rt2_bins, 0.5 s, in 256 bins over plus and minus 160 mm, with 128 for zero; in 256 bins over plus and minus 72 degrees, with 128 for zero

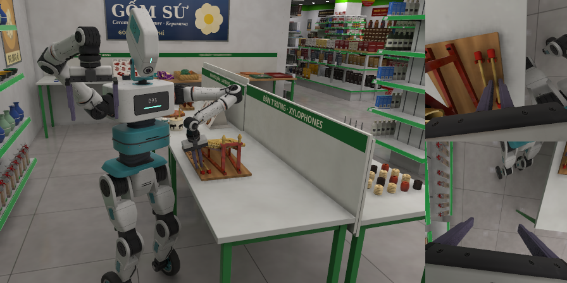R 419 -429 447, 0 0 -100, 50 87 0, 128. L 252 213 37, -8 29 -96, -47 -85 -22, 15. Base. Camera 1503 -956 739, -67 68 -31, 71 71 2

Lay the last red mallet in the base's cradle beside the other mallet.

0 128 128 128 128 128 128 0 130 119 160 128 128 128 224 128 128 128
